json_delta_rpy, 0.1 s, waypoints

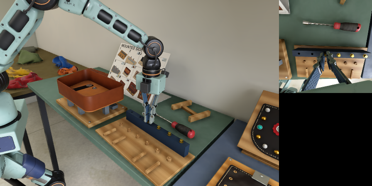R 567 -155 78, 1 0 -100, 59 -80 0, 9. Base. Camera 276 -727 477, 36 84 -41, 92 -39 2

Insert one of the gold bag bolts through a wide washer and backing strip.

{"arm": {"position": {"x": 0.0, "y": 0.0, "z": 40.0}, "rotation": {"roll": -0.2, "pitch": 0.4, "yaw": -0.5}, "grip": 0.00}, "base": {"forward": 0.1, "left": 0.3, "turn_left": 0.0}}
